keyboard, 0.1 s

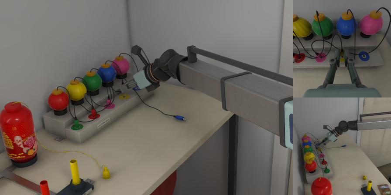R -111 651 1391, -69 53 49, 58 0 82, 12. Camera 733, -3 45 89, 100 6 0

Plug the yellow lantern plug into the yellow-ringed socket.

> f3 x11
